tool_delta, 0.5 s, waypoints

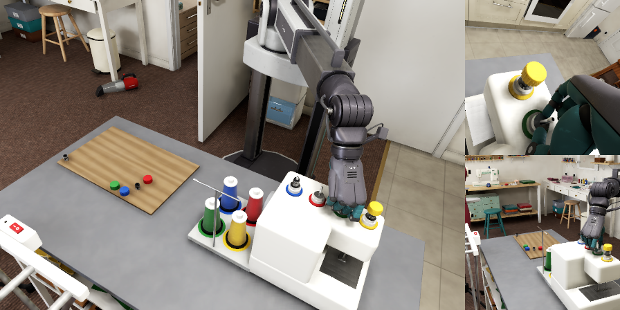R 289 567 492, 1 98 20, 10 20 -98, 2, tips 18 31 104, 18 64 105, 7 33 72, -8 29 66, -17 31 58. Base. Camera 798, 4 65 76, 100 -6 0

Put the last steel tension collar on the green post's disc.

R500497484500500500503t500498500i500502500m500500501r500500501l501500501 B500500500
